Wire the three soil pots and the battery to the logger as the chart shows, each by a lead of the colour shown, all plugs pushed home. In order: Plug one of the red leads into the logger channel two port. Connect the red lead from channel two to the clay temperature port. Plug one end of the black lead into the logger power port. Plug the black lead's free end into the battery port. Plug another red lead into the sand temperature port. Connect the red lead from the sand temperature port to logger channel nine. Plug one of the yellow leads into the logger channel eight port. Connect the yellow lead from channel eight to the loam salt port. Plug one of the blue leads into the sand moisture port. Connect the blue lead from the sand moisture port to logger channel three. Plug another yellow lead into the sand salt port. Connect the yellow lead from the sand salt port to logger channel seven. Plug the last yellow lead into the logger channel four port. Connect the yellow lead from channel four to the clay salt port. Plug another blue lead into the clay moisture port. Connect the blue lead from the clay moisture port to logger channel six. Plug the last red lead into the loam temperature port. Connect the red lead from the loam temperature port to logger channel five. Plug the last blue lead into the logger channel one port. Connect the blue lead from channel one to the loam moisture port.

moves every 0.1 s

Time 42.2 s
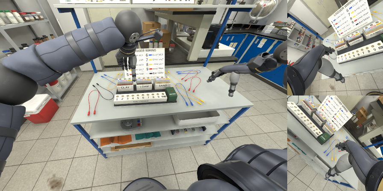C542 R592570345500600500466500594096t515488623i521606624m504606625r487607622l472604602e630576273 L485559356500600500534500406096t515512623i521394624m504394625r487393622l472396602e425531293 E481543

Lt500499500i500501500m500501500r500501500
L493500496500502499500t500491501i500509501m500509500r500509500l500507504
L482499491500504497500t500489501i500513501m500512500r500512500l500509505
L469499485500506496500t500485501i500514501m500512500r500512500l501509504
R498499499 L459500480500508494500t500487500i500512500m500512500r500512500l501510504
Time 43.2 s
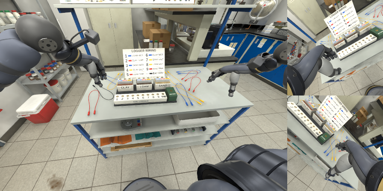C542 R592570345500600500466500594096t515488623i521606624m504606625r487607622l472604602e630576273 L454559340519598500507498400041t515481624i521426626m504424625r488424622l473422609e387545272 E481543

L459505481500514491500t500492500i500506500m500505500r500505500l500505500
L458506480500512492500t500497500i500503500m500505500r500504500l500506500
L457507479500509494500t500497500r500502500
L458508478500507495500t500496499i500503499m500503499
L458509478500505496500t500500499i500501500m500501500e482509458
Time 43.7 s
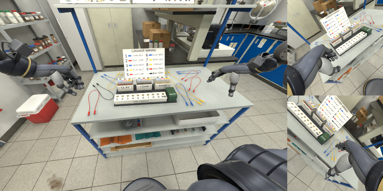C542 R592570345500600500466500594096t515488623i521606624m504606625r487607622l472604602e631576273 L429563326532595495485500401025t515473624i521434625m504433625r488432622l472430609e371556249 E481543

L463509481499503498500t500499500
L470508485499502499500t500501500i500499500
L479505490
L487503494
L493501497500500500500
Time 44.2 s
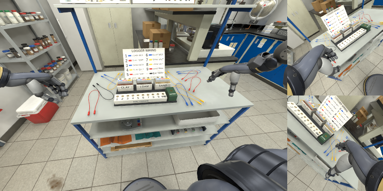C542 R592570345500600500466500594096t515488623i521606624m504606625r487607622l472604602e631576273 L417566320534594494483500401026t515474624i521433625m504433625r488432622l472430609e367559235 E481543

hold
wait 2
Rm500498500
Ri498500500m500481499r500489501l500498501
Ri496500500m500456485r500458494l502476507
Ri495500500m502445462r502437467l506446496
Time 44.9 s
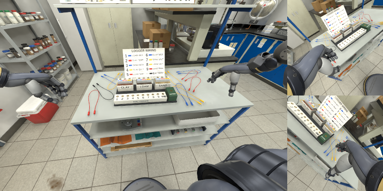C542 R592570345500600500466500594092t515488623i519606624m504584623r487590622l472598605e631576273 L416566320534594494483500402026t515474624i521433625m504433625r488432622l472430609e367559234 E481543

Rm502459456r503449447l507439468
Ri498500500m502482469r502477457l505461455
Rl501489465
Rm500499494r500500496l500500486
Rm500500495r500500498l501500497
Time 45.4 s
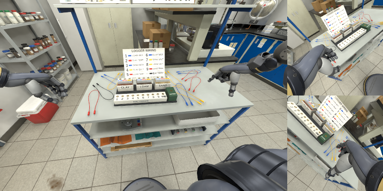C542 R592570345500600500466500594072t515488623i516605624m506543578r490540571l478538563e631576273 L416566320534594494483500402026t515474624i521433625m504433625r488432622l472430609e367559234 E481543

Rr500500498l501500498e498504503
Rr500500498e496508507
Rr500500498l500500498e495510509
Rr500500498e493511511
Rl500500499e492512512
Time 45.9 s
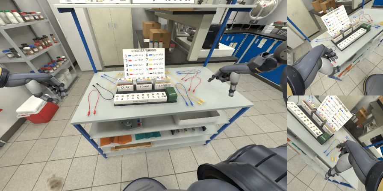C542 R592570345500600500466500594072t515488623i515605624m506543574r490539568l479538561e628580277 L416566320534594494483500402026t515474624i521433625m504433625r488432622l472430609e367559234 E481543

Rl500501499e492512512
Rr500501499e491512513
Re490512514
Re489512515
Re492509511
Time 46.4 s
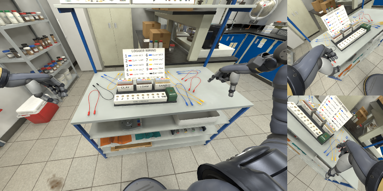C542 R592570345500600500466500594072t515488623i515605624m506543574r490540566l479539560e623587284 L416566320534594494483500402026t515474624i521433625m504433625r488432622l472430609e367559234 E481543

hold
L500500499
hold
hold
hold
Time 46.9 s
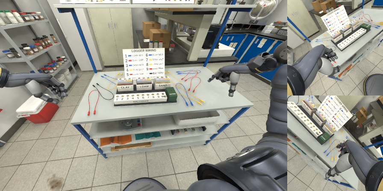C542 R592570345500600500466500594072t515488623i515605624m506543574r490540566l479539560e622588285 L416566320534594494483500402026t515474624i521433625m504433625r488432622l472430609e366559234 E481543

B504500500
B514500500
B528500500
B541500500
B551500500
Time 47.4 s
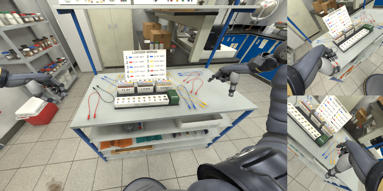C542 R592570346500600501466499594072t515488623i515605624m506543574r490540566l479539560e620588289 L416566320533594495483501402026t515474624i521433625m504433625r488432622l472430609e365559238 E481543

B556500500
B556500500
B552500501
B545500501
B533500500
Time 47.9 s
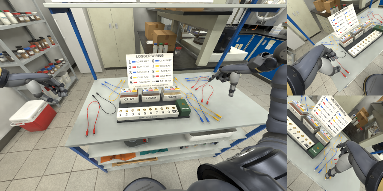C542 R592570345500600500466500594072t515488623i515605624m506543574r490540566l479539560e621588287 L416566319534594494483500402026t515474624i521433625m504433625r488432622l472430609e366559236 E481543

B518500500
hold
hold
hold
hold
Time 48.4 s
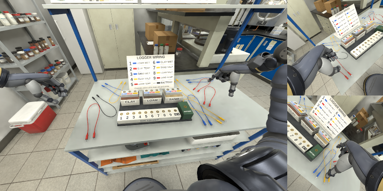C542 R592570346500600501466499594072t515488623i515605624m506543574r490540566l479539560e622588286 L416566320533594494483500402026t515474624i521433625m504433625r488432622l472430609e366559235 E481543

hold
hold
hold
hold
hold
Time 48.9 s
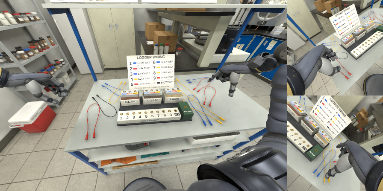C542 R592570345500600500466500594072t515488623i515606624m506543574r490540566l479539560e622588285 L416566320534594494483500402026t515474624i521433625m504433625r488432622l472430609e366559234 E481543

hold
R487504499500498500500t500507502i500493502e502498496
R473508496500496500500t500512501i500489501
R461512494500495500500t500511501i500489501
R453514494500493500500t500510499i500488495
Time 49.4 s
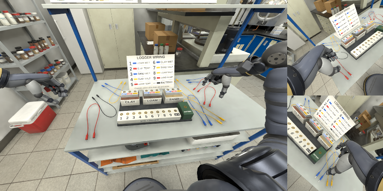C542 R584573344501600500462500593058t515497625i516596626m506543574r490540566l479539560e622588284 L416566320534594494483500402026t515474624i521433625m504433625r488432622l472430609e366559234 E481543

R451515495500493500500t500509494i500488488
R450515494500493501500t500511488i501487483
R450515494500492501500t501511484i501490487
R452514494500492501500t501510487i501490494
R458513495500493501500t501513493i501490499
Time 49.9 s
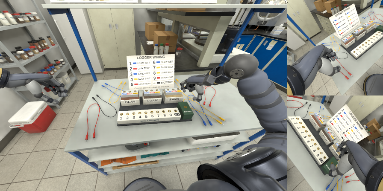C542 R557581341501600500449500586032t516514611i517576608m506543574r490540566l479539560e624580288 L416566320533594494483500402026t515474624i521433625m504433625r488432622l472430609e366559234 E481543

R464511496500494501500i500495500e506469509
R466511496500494501500t500504499i500497500e500479514
R466511496500494501500i500499500e486506524
R463511497501493501500t500499500e473525532
R459513497501492501500t500502500
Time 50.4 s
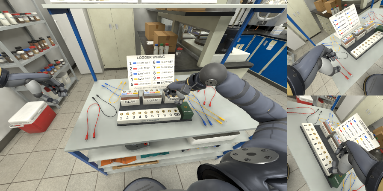C542 R534588338501600500438500578018t517523606i517569608m506543574r490540566l479539560e618577300 L416566320533594494483500402026t515474624i521433625m504433625r488432622l472430609e366559234 E481543

R454515495500490501500t500502500i500497499r500500499l500500499
R451516493500489500500i500499500
R451517493500489500500t500501500
R452517494500489500500i500501500l501500500
R452517494500488500500r500500501
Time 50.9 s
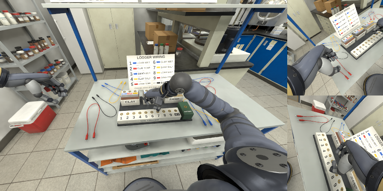C542 R508598334501600500423501564015t517526606i517568608m506543574r490540566l479539559e595591315 L416566320533594494483500402026t515474624i521433625m504433625r488432622l472430609e367559234 E481543

R452517494501489501500
R452518494501490501500
R452518494500491501500
R452518494500492501500
R452518494500493501500
